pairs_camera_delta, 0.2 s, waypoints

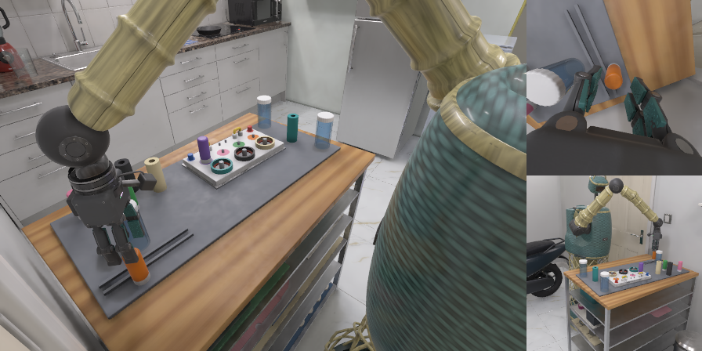R -263 129 537, 2 80 60, 15 59 -79, 50. Base. Camera 546, -2 -80 -60

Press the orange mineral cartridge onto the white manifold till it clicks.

position x=+0 y=+5 z=+4 | base forward=+0 left=+0 turn_left=+0.0
